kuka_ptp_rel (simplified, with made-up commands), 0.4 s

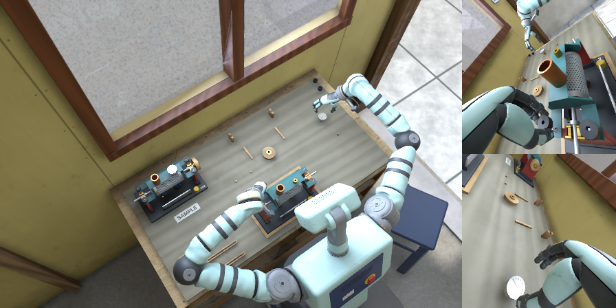R joints 77 84 -38 77 139 -89 -12, 623 -385 96, 0 1 -100, 64 77 1, 54, tips 12 6 104, 20 72 105, 5 72 105. L joints 118 79 -61 131 123 -78 57, 440 87 170, 0 1 -100, -62 78 0, 14, tips 12 -25 104, 21 -53 105, 5 -51 105. Torso joints 88. Base. Camera 45 435 1609, 37 -22 -90, -55 -83 -3

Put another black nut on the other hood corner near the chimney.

R: PTP_REL {A1 -3.58, A2 1.40, A3 -2.20, A4 2.43, A5 -2.57, A6 7.80, A7 -1.63}
R: GRIP(53.6)
L: PTP_REL {A1 -0.02, A2 -0.05, A3 -0.03, A4 0.00, A5 -0.06, A6 0.01, A7 0.03}
L: GRIP(0.4)
